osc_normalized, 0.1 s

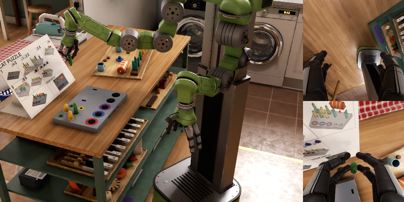R 497 -577 172, 8 -31 -95, -94 -33 3, 13, tips 18 -14 146, 18 14 147, -18 15 147, -18 -15 147. L 424 309 127, 0 0 -100, 0 -100 0, 126, tips 18 74 147, 18 -74 147, -18 -74 147, -18 74 147. Base. Camera 1209 1157 1016, -51 -68 -53, -81 59 1

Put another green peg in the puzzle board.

[0.104, 0.111, 0.010, 0.001, -0.002, 0.096, 0.80, 0.000, 0.000, 0.000, 0.000, 0.000, 0.000, 0.000, -0.006, 0.000, 0.000, 0.000, 0.000, 0.000, 0.000, 0.000, 0.000, 0.000, 0.000, -1.00, 0.000, 0.000, 0.000, 0.000, 0.000, 0.000, 0.000, 0.000, 0.000, 0.000, 0.000, 0.000, 0.000, 0.000, 0.000]
